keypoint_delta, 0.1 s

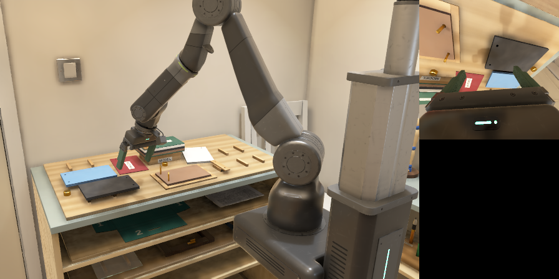R -246 450 1149, -34 92 18, -62 -7 -78, 110. Base. Camera 550, 0 31 95, 100 -1 0

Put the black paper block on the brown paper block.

R475501489447478523541518475 B500500500
